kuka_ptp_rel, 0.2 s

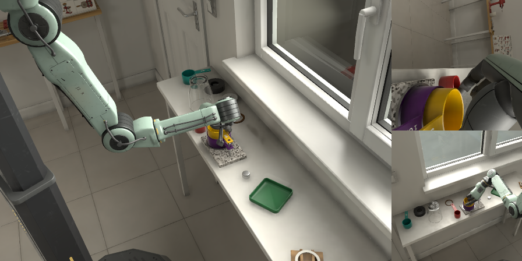R joints 30 10 86 51 -100 -143, 553 -72 96, 58 18 -79, -29 96 0, 50, tips 20 9 148, 20 101 150, 8 54 76, -14 51 68. Torso joints 774. Base. Camera -228 -990 1064, 46 62 -63, 74 -66 -11

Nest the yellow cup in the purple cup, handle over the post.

PTP_REL {A1 0.23, A2 0.52, A3 -1.28, A4 0.30, A5 -0.32, A6 -0.78}
GRIP(34.7)
SET_thumb({thumb_x 0.0, thumb_y -1.0, thumb_z 0.8})
SET_index({index_x 0.0, index_y 2.2, index_z 0.8})
